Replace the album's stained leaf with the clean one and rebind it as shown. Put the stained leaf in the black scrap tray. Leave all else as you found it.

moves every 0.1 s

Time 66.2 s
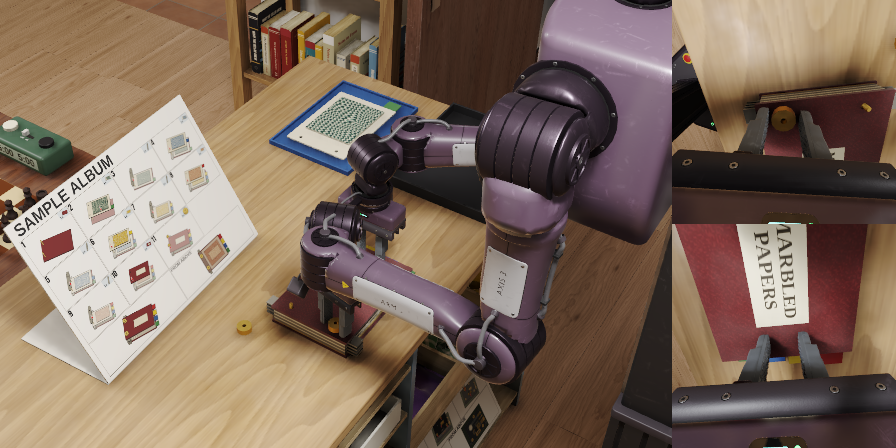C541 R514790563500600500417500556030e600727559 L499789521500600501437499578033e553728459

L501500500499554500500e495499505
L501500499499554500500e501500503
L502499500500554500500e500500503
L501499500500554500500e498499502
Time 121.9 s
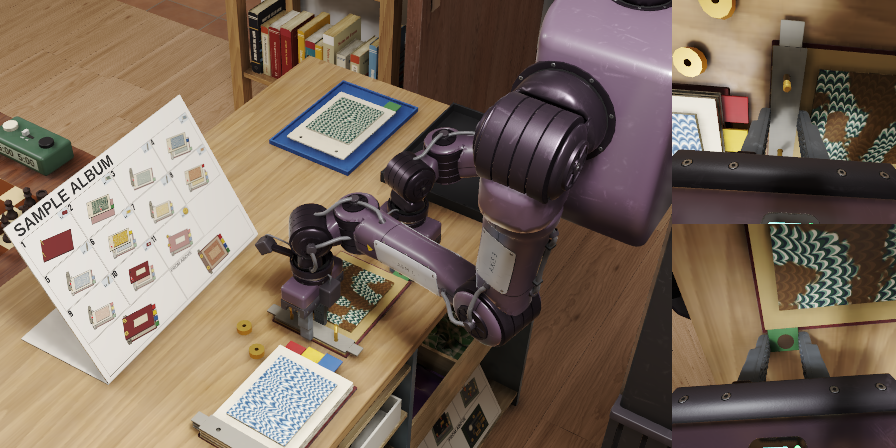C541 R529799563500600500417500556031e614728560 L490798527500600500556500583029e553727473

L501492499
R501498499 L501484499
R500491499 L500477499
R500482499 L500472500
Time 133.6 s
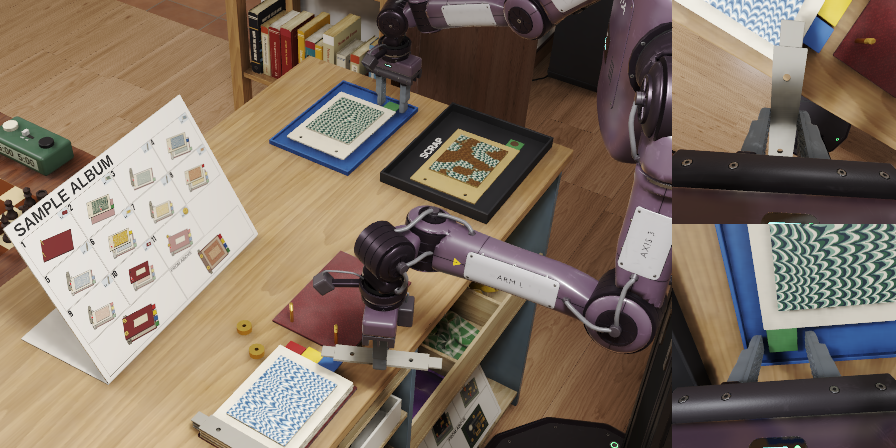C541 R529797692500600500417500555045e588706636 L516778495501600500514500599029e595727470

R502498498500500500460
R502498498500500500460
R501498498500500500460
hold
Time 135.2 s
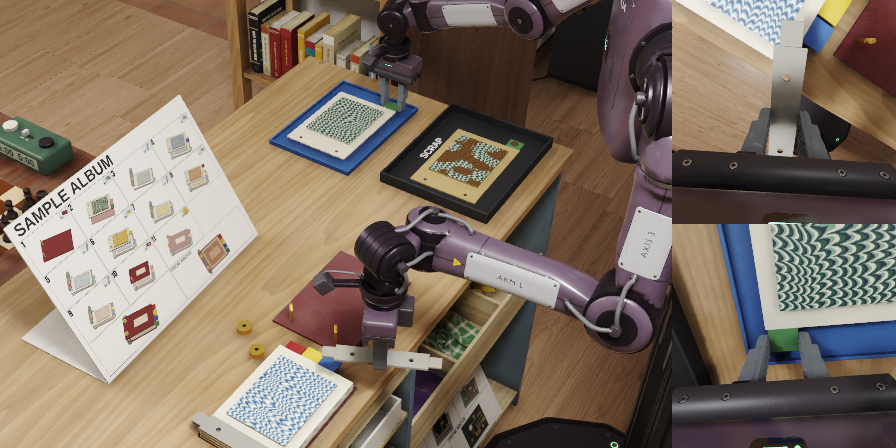C541 R529796692500600500417500555031e589706636 L516778495501600500514500599029e595727470

R501489498
R501479497
R501474492
R502475484500499500500
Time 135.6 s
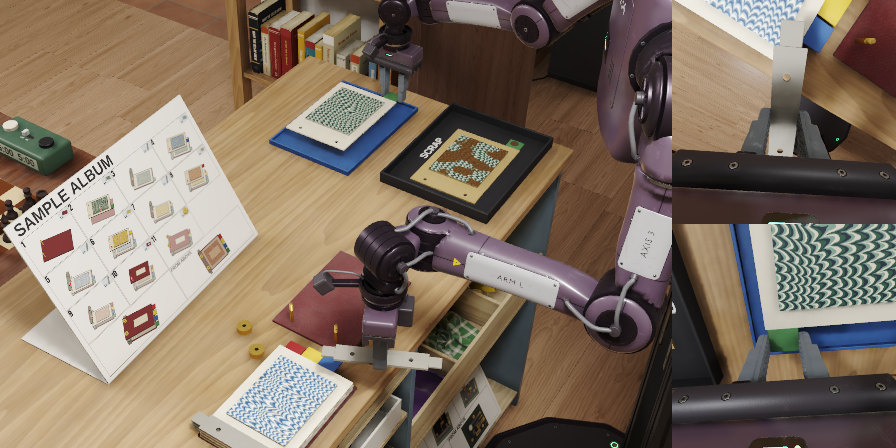C541 R529790691500600500417500555031e592709634 L516778495501600500514500599029e595727470

R503483470500497500500
R504492458499495500500
R504498450499495500500
R504499446500495500500
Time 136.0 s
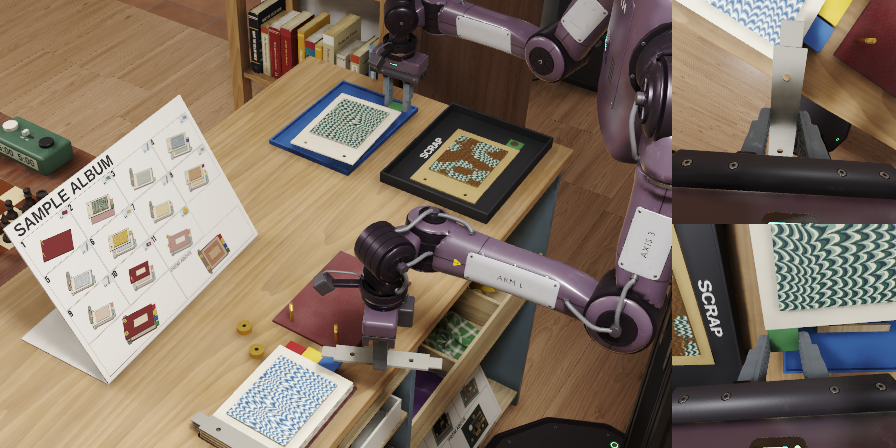C541 R530785675500600500413500550031e597719621 L516778495501600500514500599029e595727470

R504499444500494500500
R504499445499494500500
R504499445499494500500
R504499445499494500500
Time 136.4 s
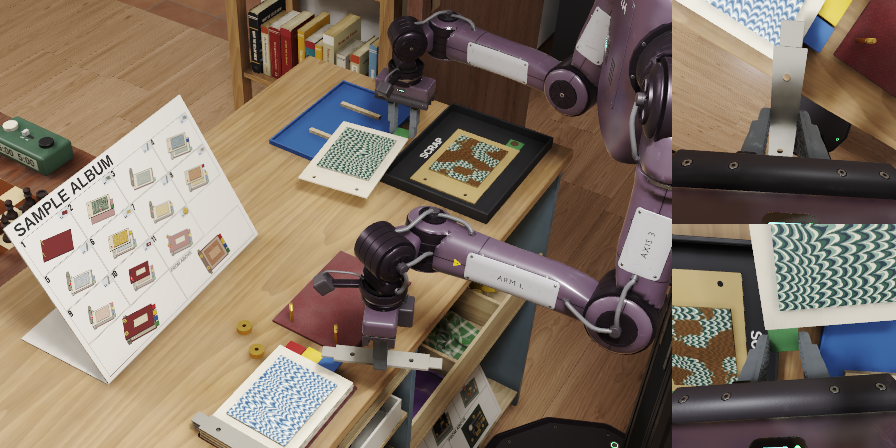C541 R532785648500600501409500541031e604726605 L516779495501600500514500599029e595727470

R503499445499494500500
R503499445499494500500
R504499445500495501500
R505499446500495501500
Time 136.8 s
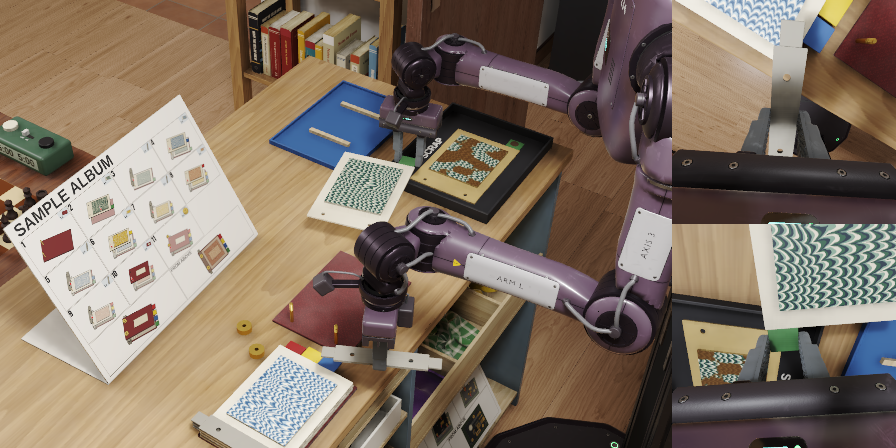C541 R534785627500600501406500534031e612728593 L516779495501600500514500599029e595727470

R504499446499494500500
R504500446499494500500
R504500446499494500500
R504499446499494500500
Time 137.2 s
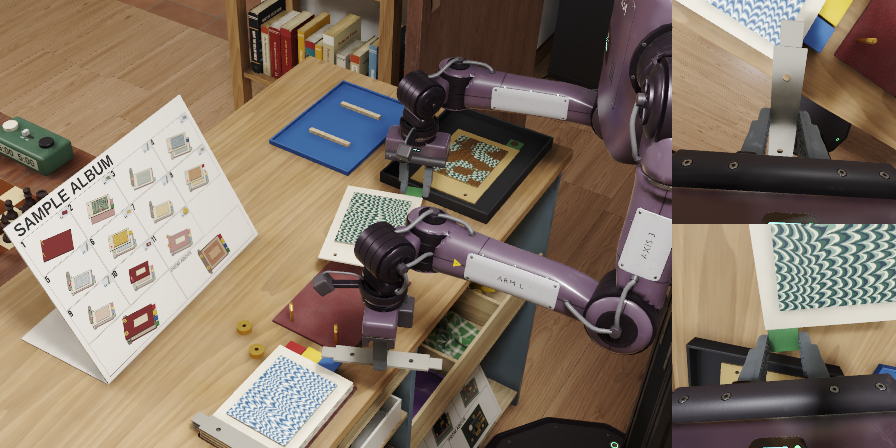C541 R536785600500600501403500525031e619728588 L516779495501600500514500599029e595727471

R504499447499494500500
R504499448499495500500
R504499452499495500500
R503499459499495500500
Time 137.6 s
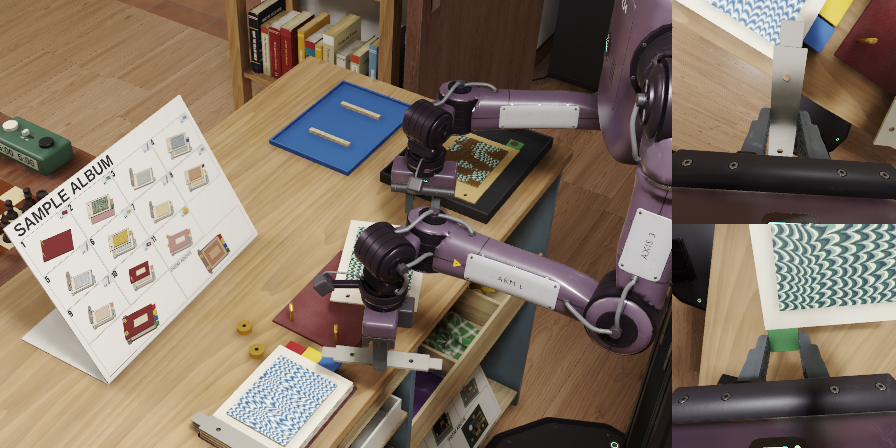C541 R537785578501600501401501517031e622728588 L516779495501600500514500599029e595727471

R503499469499497501500
R502499479499498501500
R502500490
hold
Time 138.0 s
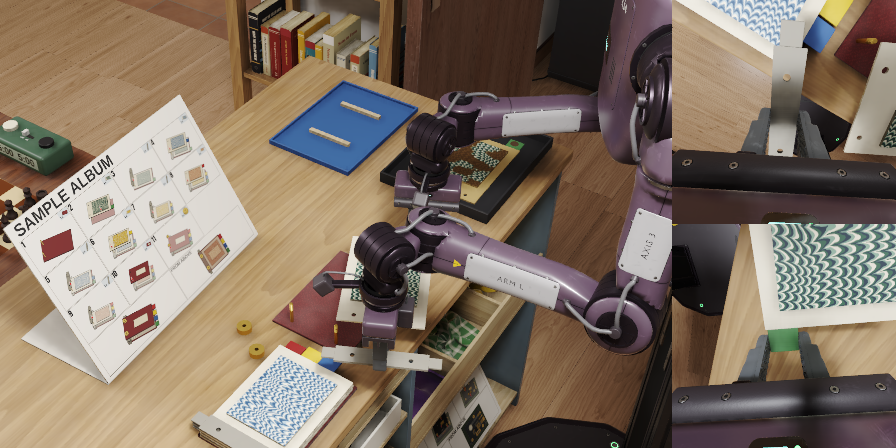C541 R538785571500600500401500514031e622728589 L516779494501600500514500599029e595727471

hold
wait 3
R500500502
hold
hold
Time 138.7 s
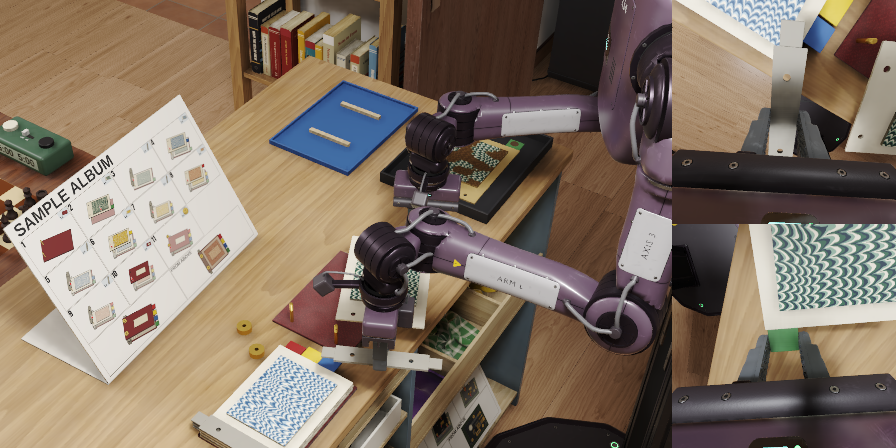C541 R538785571500600500401500514031e622728589 L516779495501600500514500599029e595727471

hold
B500501498
B502508489
B506518475
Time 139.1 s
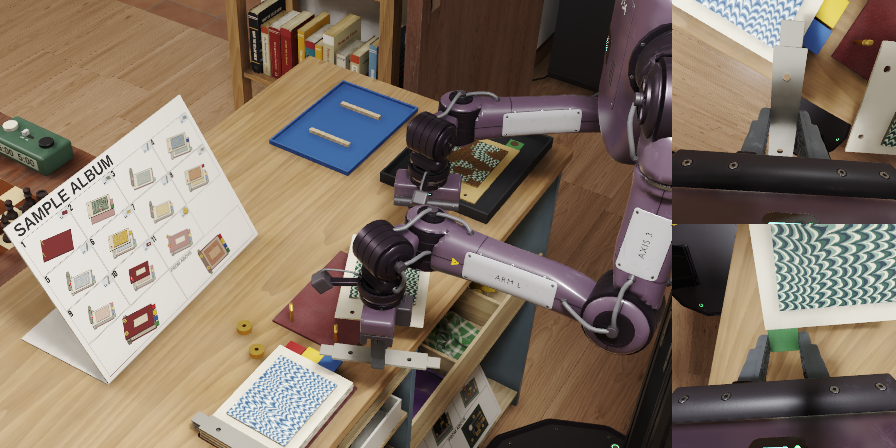C541 R538785572500600500401500516031e622728588 L515778496500600499516500599029e594727470

B510529460
B513538448
B516545438
B518548432
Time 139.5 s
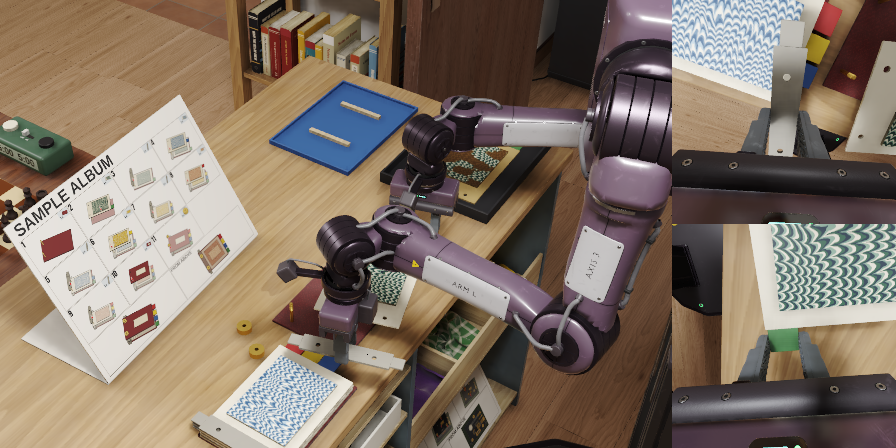C541 R536785569500600500405500533031e622728573 L500779498501600500533500595029e576727462

B518549431
B517547433
B516542439
B513536448
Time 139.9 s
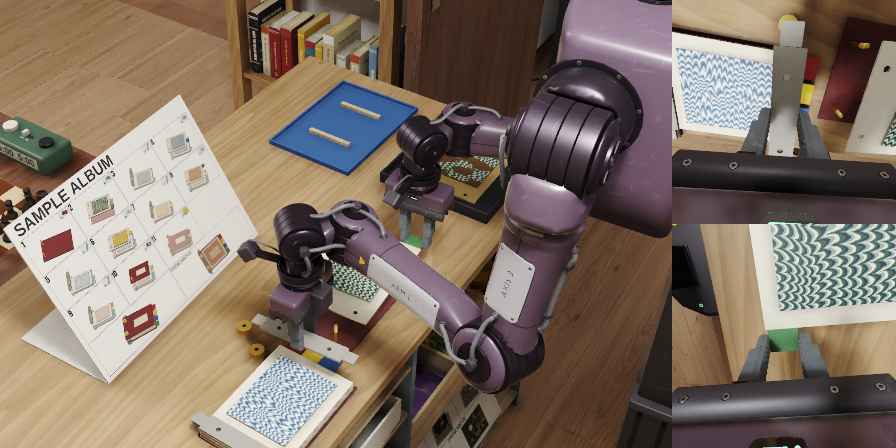C541 R534785568500600500413500549031e619728555 L486779505501600500549500587029e551727454

B510527461
B506517476
hold
hold
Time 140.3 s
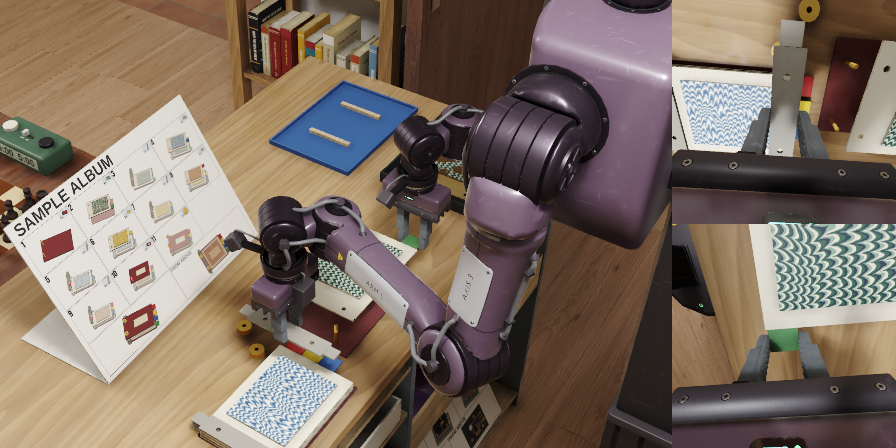C541 R533785568500600500417500556031e617728547 L481779509501600500556500583029e541727453

hold
hold
hold
L499500499
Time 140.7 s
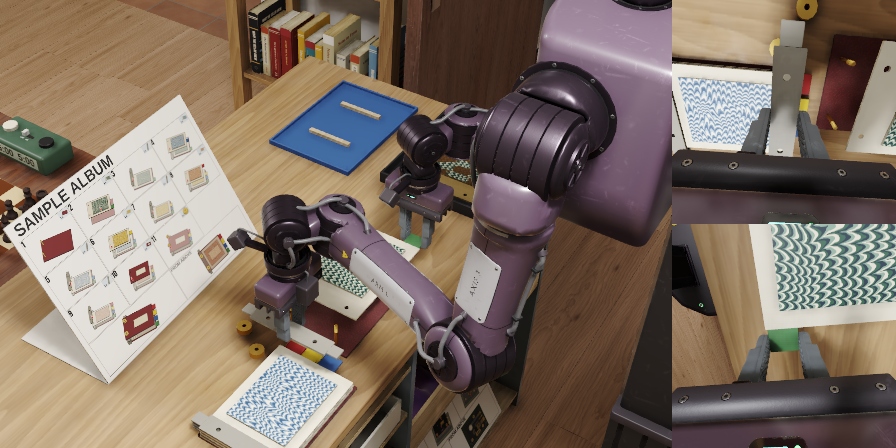C541 R534785569500600500417500556031e617728548 L481778509500600500556500583029e542727453

hold
hold
hold
hold
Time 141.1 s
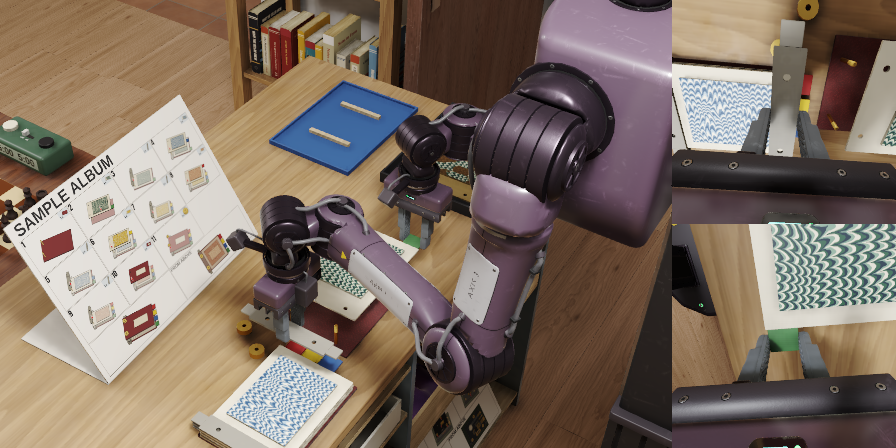C541 R533785568500600500417500556031e617728548 L481779509500600500556500583029e542727453

R497501494
R492504487
R491504486
R492503488
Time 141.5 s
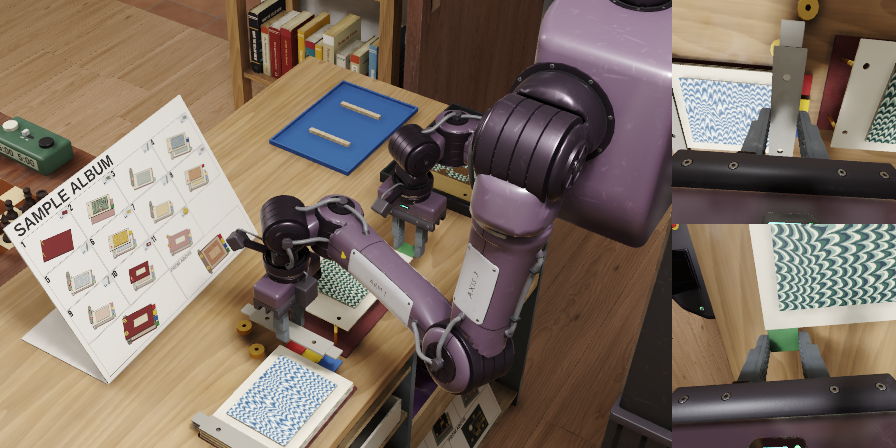C541 R531786564501600500417500555031e616728550 L481779509500600500556500583029e541727453

R496501492
hold
hold
hold
R501500500
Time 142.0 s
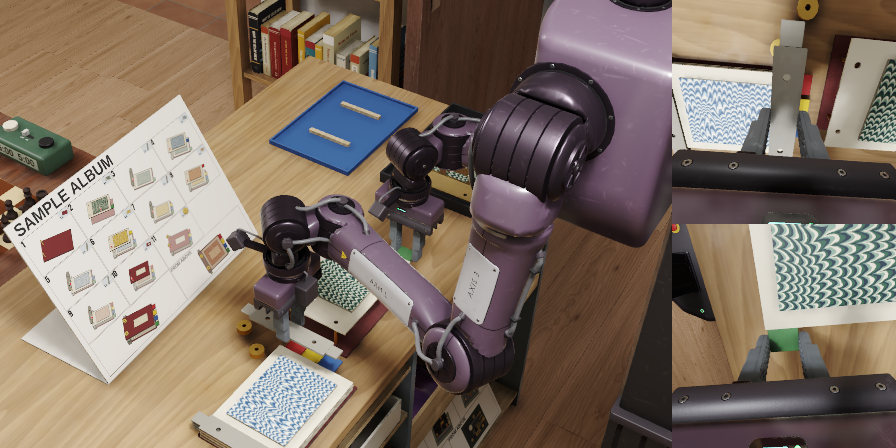C541 R529787562500600500417500556031e615728550 L481778509500600500556500583029e542727453

R501501500
R501503500
R501504500
R501504500
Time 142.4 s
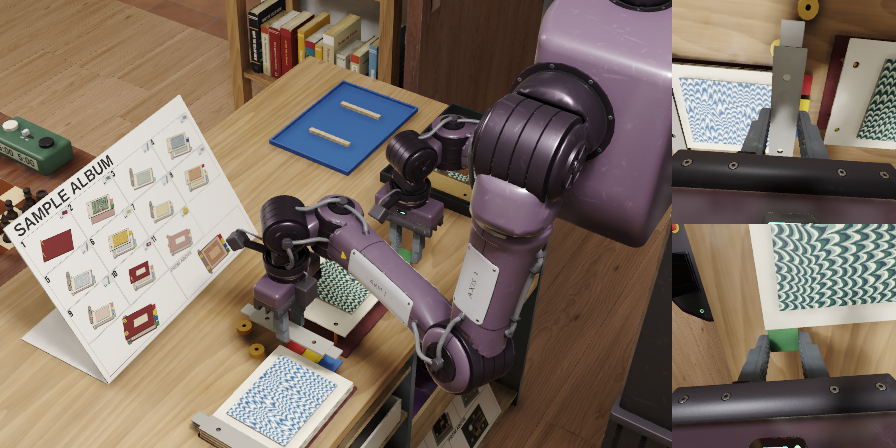C541 R529788563500600500417500556031e615728552 L481779509500600500556500583029e541727453

R501504500
hold
hold
hold
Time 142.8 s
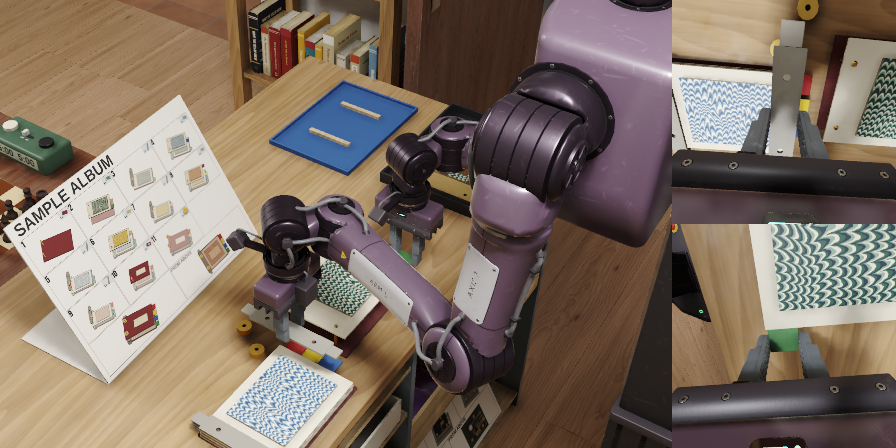C541 R529789563500600500417500556031e615728553 L481779509500600500556500583029e541727453

R501504499
R501507499
R501506500
R500502501
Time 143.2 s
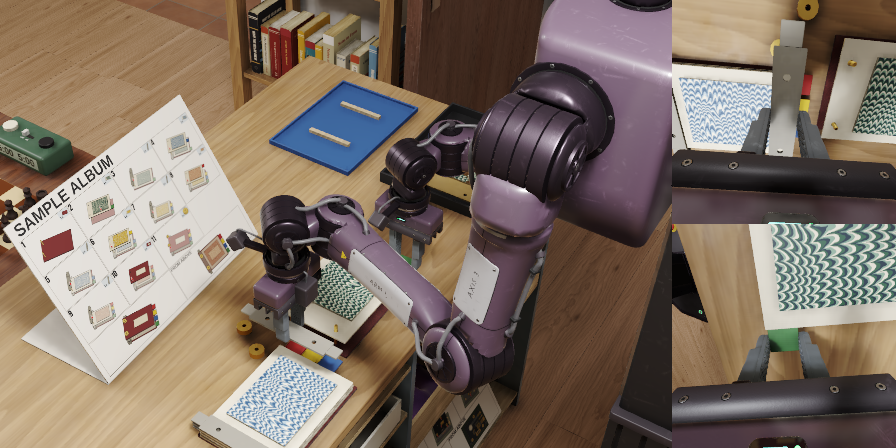C541 R529792563500600500417500556031e615728554 L481779509500600500556500583029e542727453

R501500501
R502500500
R502500499
R502500498
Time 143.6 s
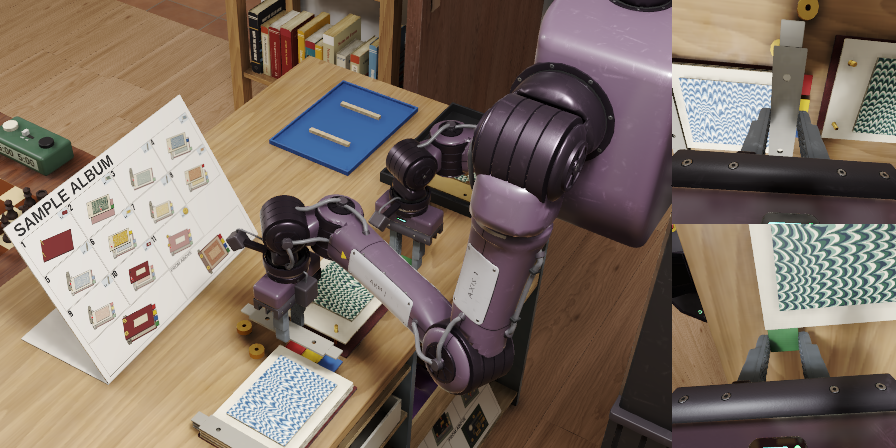C541 R530792563500600500417500556031e616728555 L481779509500600500556500583029e542727453

R501500498
R500502499
R500507500
R500512500
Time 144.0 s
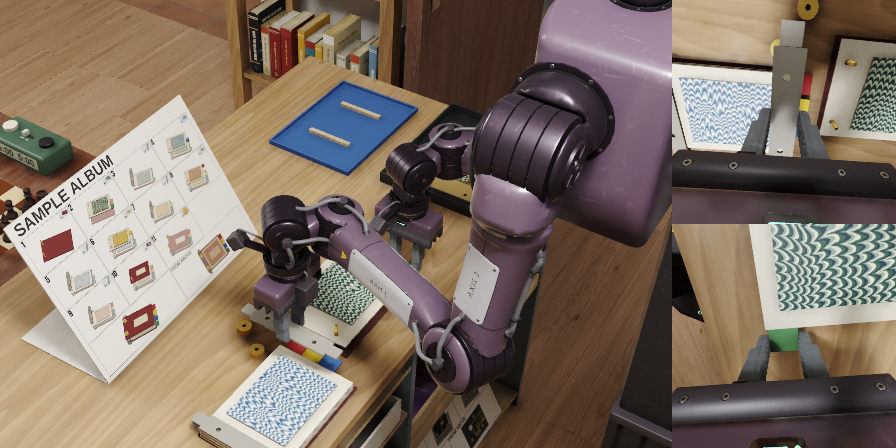C541 R530794562500600500417500556031e615728556 L481779509500600500556500583029e542727453

R501513500
R501512500
R501507500
hold
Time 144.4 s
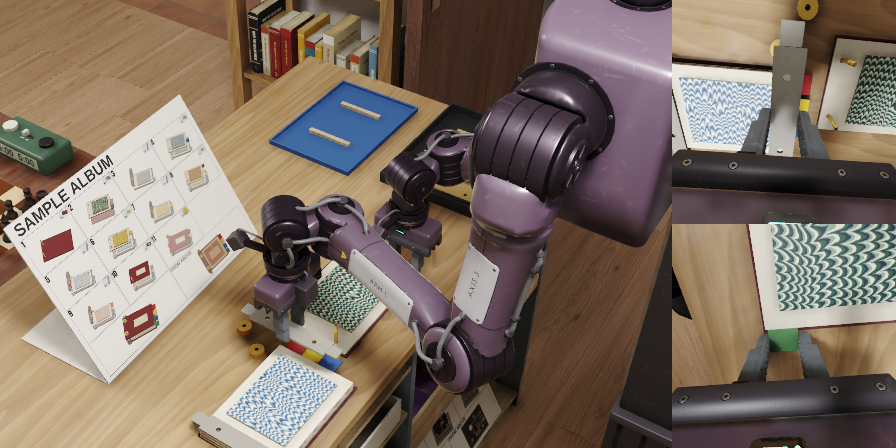C541 R529799562500600500417500556031e615728559 L481778509500600500556500583029e541727453

hold
R501501500500500500514
hold
hold
hold
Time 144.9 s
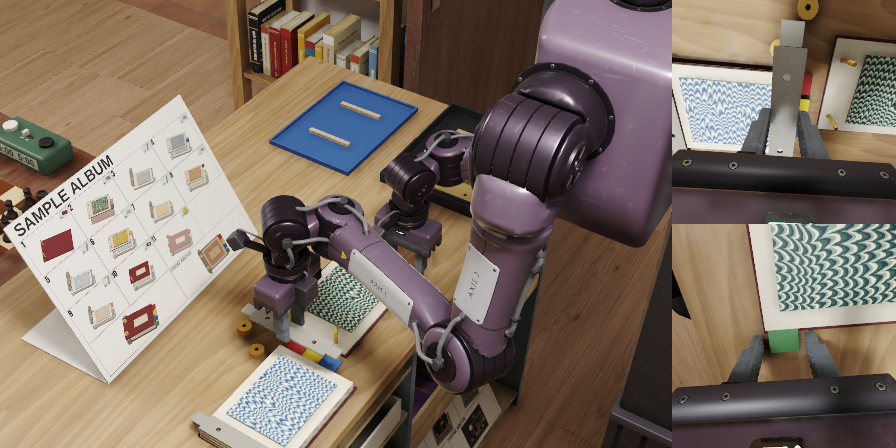C541 R529799562500600500417500556045e615728559 L481779509500600500556500583029e541727453

hold
hold
R502496500 L503500503
R501492500 L506502510
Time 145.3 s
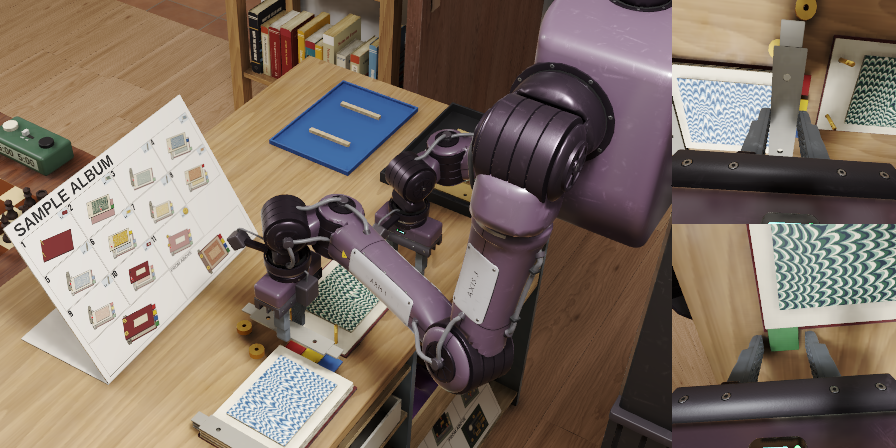C541 R530798563500600500417500556045e615728559 L482779510500600500556500583029e542727453

R501486500 L510504519
R501481500 L514506527
R501479500 L516507530
R501479500 L516508530
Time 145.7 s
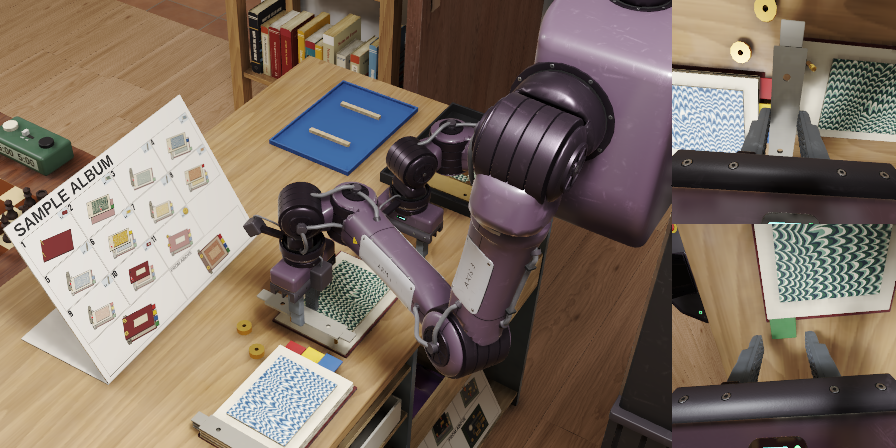C541 R529790563500600500417500556045e615728554 L487782522500600499556500583029e541728459

R501482499 L512509523
R501487499 L507511512
R501492500 L503509504
hold
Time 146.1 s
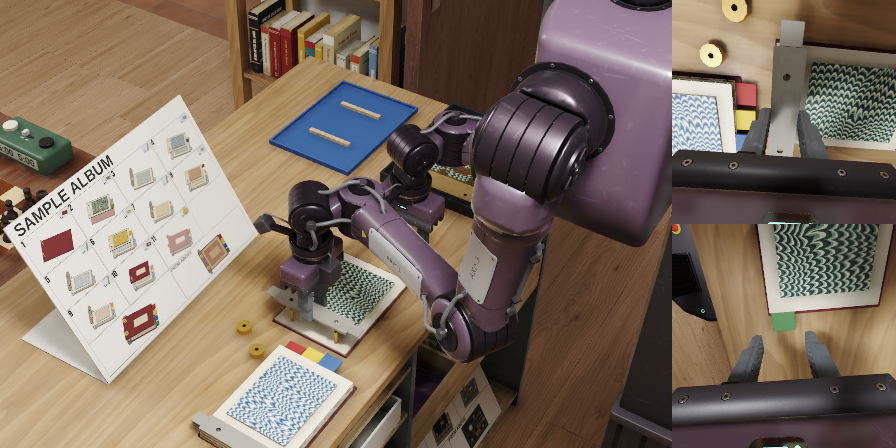C541 R530785563500600500417500556045e615728549 L490786527501600499556500583029e545728466

hold
hold
L500500500
L500501500
L500503500
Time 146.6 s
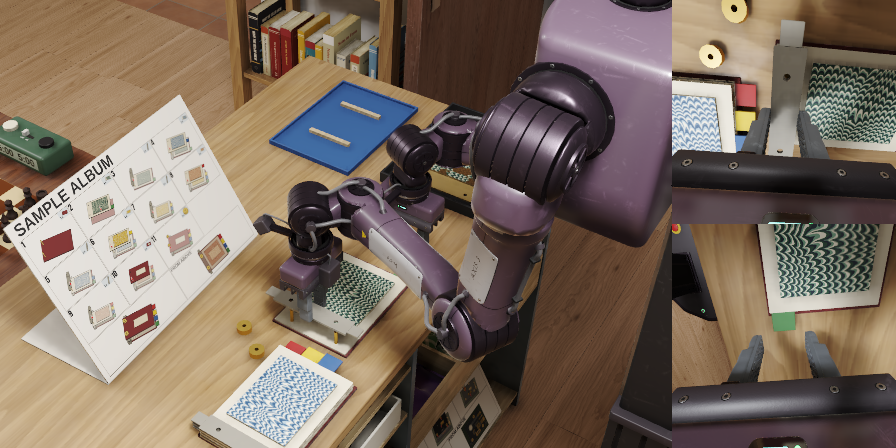C541 R530785563500600500417500556045e615728549 L489787527500600500556500583029e545728467

L501504499
L501505499
L501504500
L501502500
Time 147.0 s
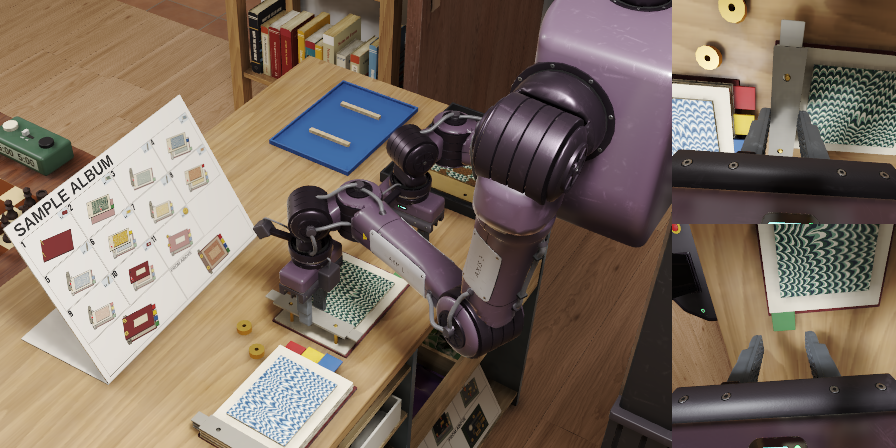C541 R530785563500600500417500556045e615728549 L489789527500600500556500583029e547728469

hold
hold
hold
L501503499
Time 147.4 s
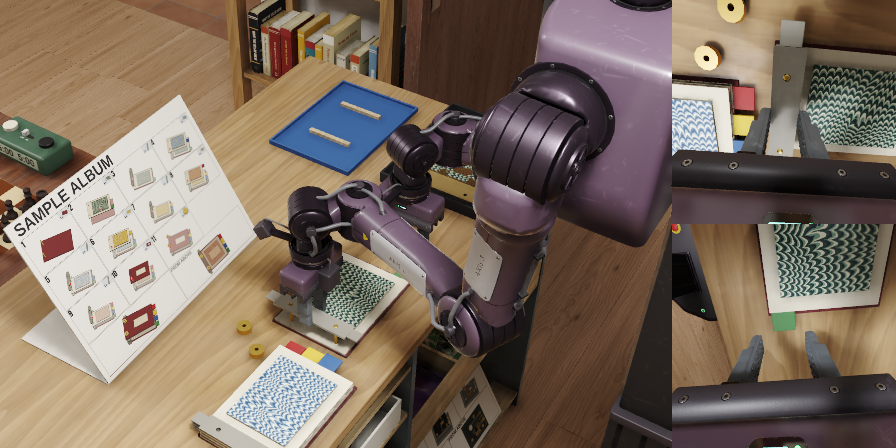C541 R530785563500600500417500556045e615728549 L489789527500600500556500583029e547728469

L500506499
L500505500
L500502501
hold
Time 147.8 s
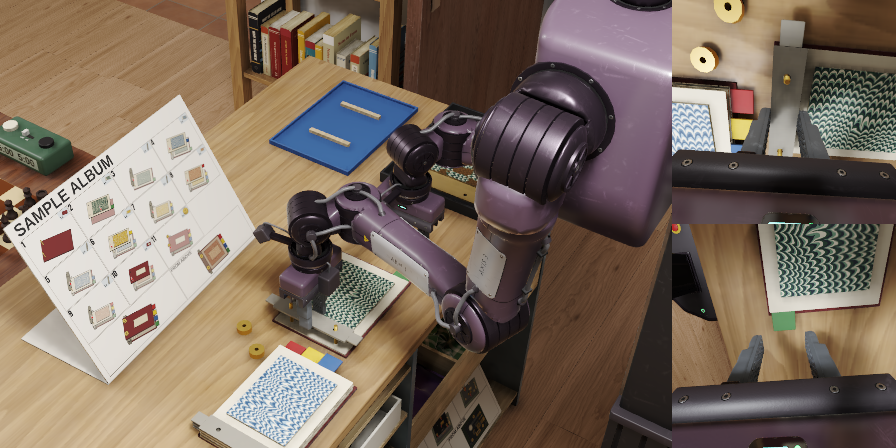C541 R530785563500600500417500556045e615728549 L489791527500600500556500583029e549727470

L501501500
L502501499
L502501498
L501502498
L500503498
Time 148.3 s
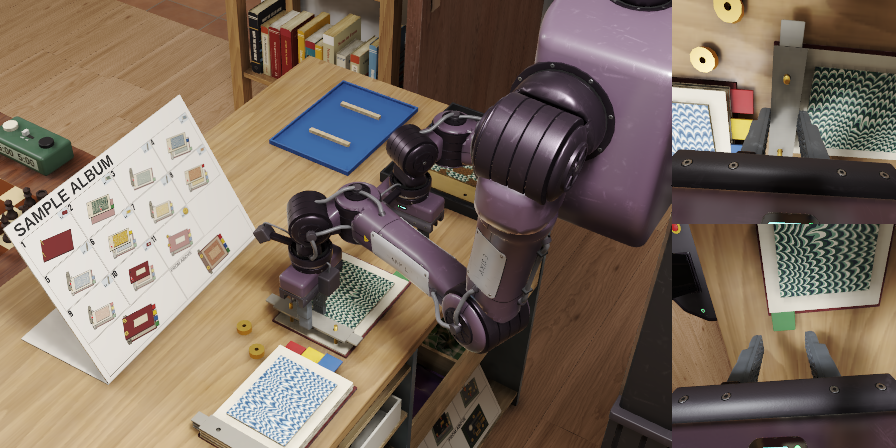C541 R530785563500600500417500556045e615728549 L489791527501600500556500583029e549727470

L500508498
L501514498
L501515500
L501510501e505499505
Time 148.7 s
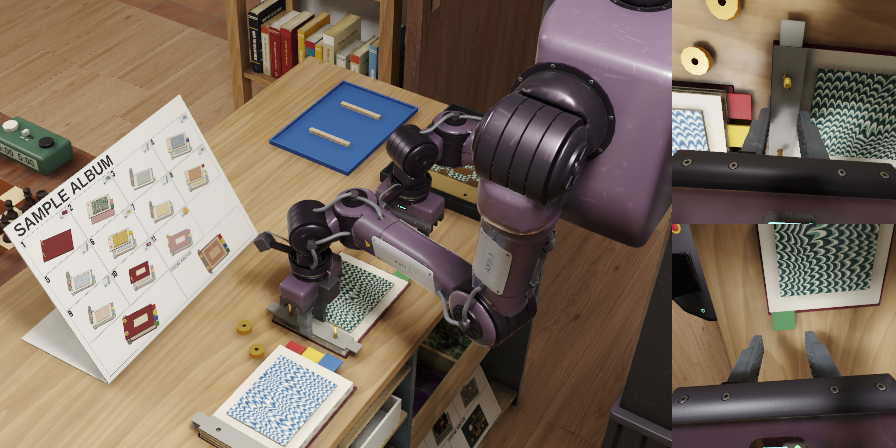C541 R530785563500600500417500556045e615728549 L489795527501600499556500583029e552727474

L501505500
L501501499
hold
hold
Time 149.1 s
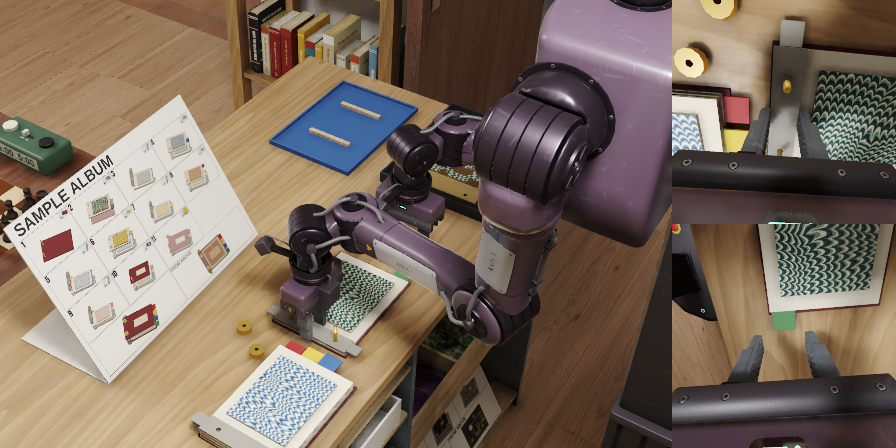C541 R530785563500600500417500556045e615728549 L489798527500600500556500583029e553727474

L501499500500500500510
L501499500500500500506
hold
hold
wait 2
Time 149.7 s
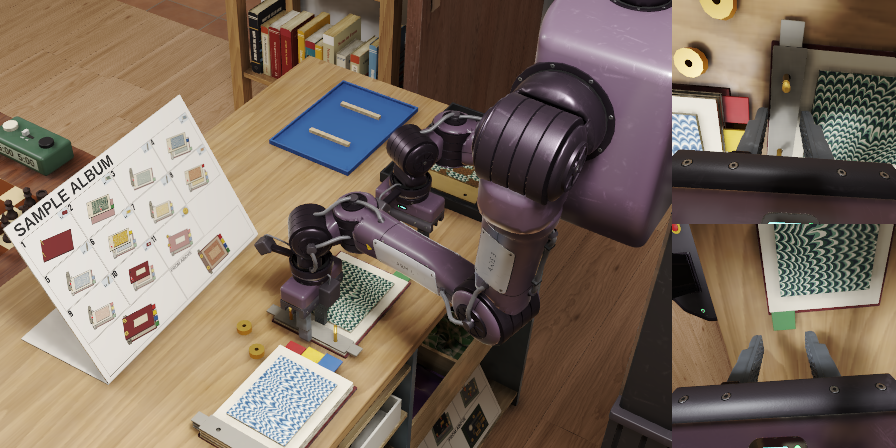C541 R530785563500600500417500556045e615728549 L489798527500600500556500583035e553727474

R500499498 L500498499
R498499494 L500491499
R496499488 L500481499
R494499481 L500472499
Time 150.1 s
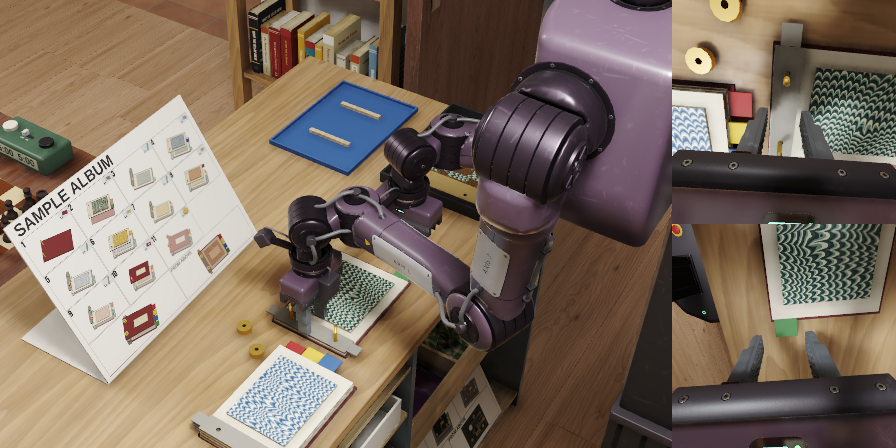C541 R529785560500600500417500555045e614728549 L489794527500600500556500583035e550727471

R492499476 L499468497
R491499475 L495474489
R492499477 L491483479
R494498482 L485488468
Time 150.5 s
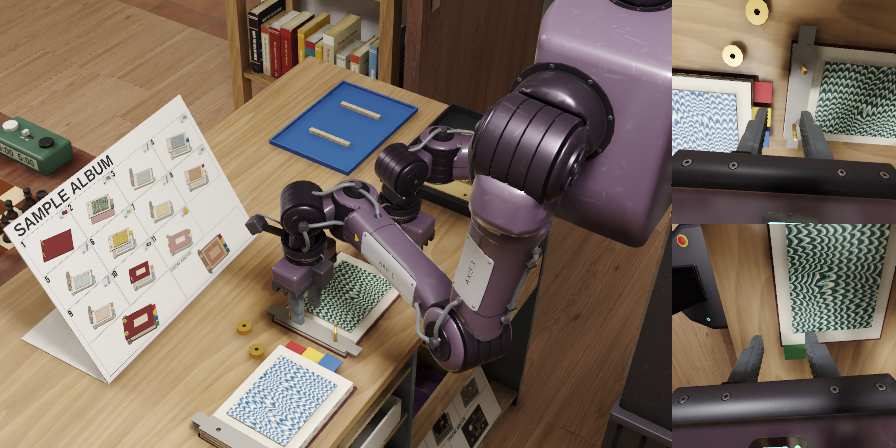C541 R524785549500600500417500555045e612728550 L486782521500600500556500583035e542728462

R496498488 L481491460
R499499494 L482493460
L484493464
L488494473
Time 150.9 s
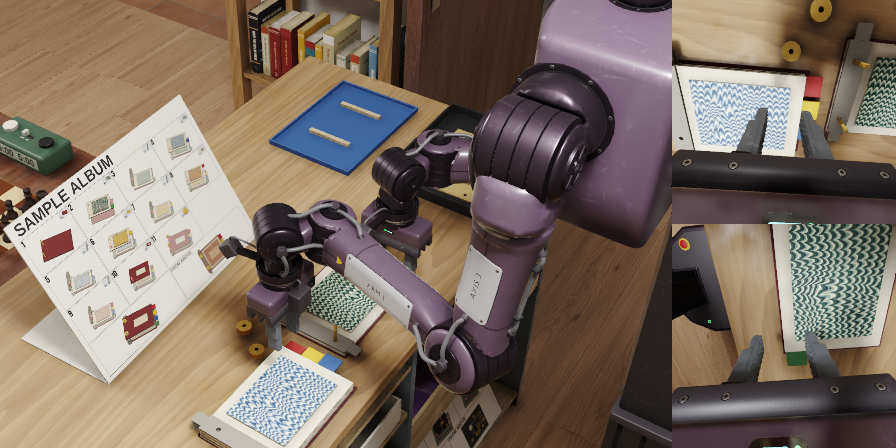C541 R523785547500600500417500556045e610728550 L478779504500600500556500583035e542728453

R501500500 L492496483
L497498492
hold
hold
hold
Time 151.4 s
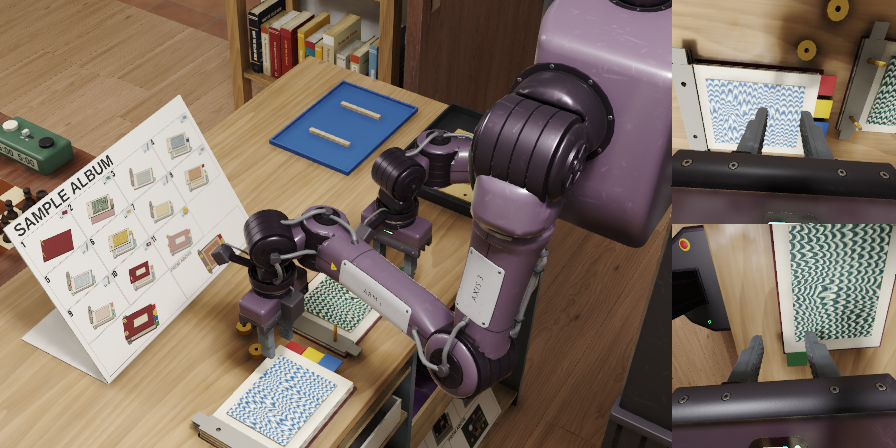C541 R523785547500600500417500556045e610728550 L476778501501600500556500583035e542727452

hold
hold
hold
L501499501
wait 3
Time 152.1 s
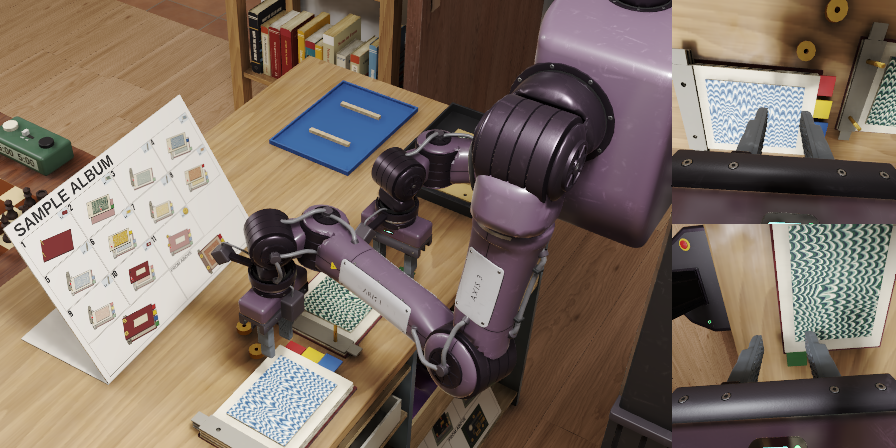C541 R523785547500600500417500556045e610728550 L476778501500600500556500583035e542727452

B500503500
B500512500
B500524500
B500535500
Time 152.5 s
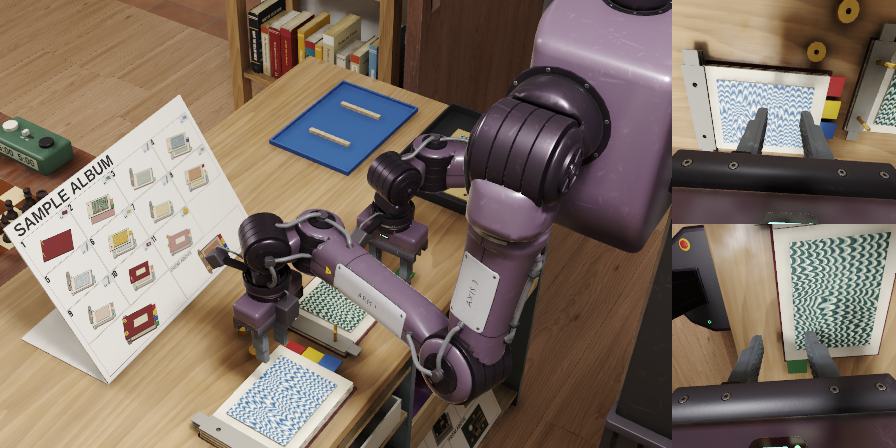C541 R520785542500600499417500556045e608728546 L473778497500600499556501583035e539727448

B500544500
B500550500
B500553500
B500553499
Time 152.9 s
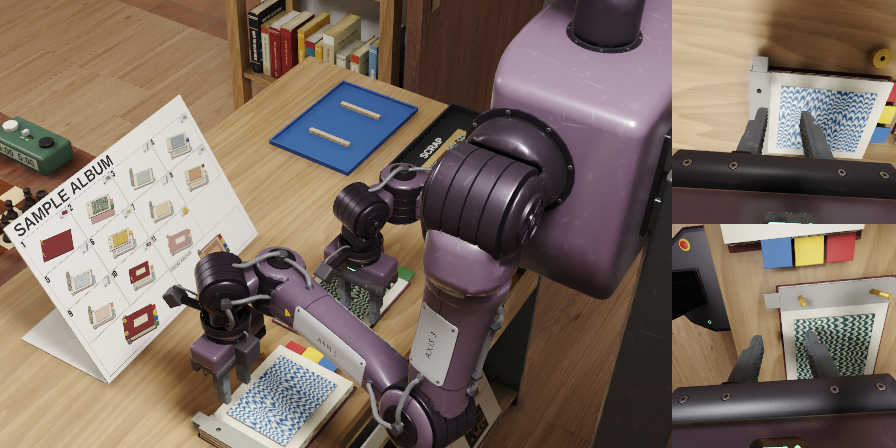C541 R507785522500600500417500556045e596728528 L460779477501600500556500583035e527727430

B500549499
B500542500
B500533500
B500523500
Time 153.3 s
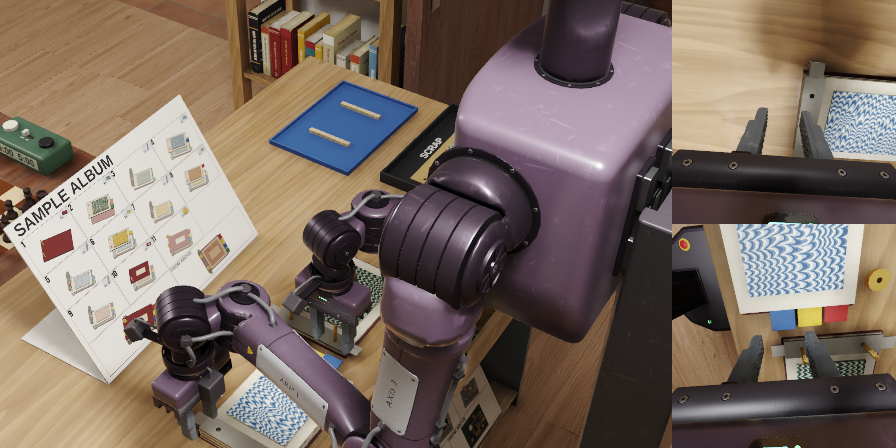C541 R497785508500600500417500556045e585728512 L450779462501600500556500583035e517727414

B500510500
hold
hold
hold
